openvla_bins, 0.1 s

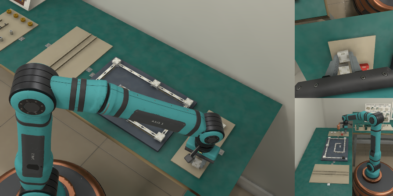R 186 237 1322, -7 63 78, -87 -42 27, 29. Camera 1179, 7 -63 -78

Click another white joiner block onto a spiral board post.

129 124 122 128 128 128 0
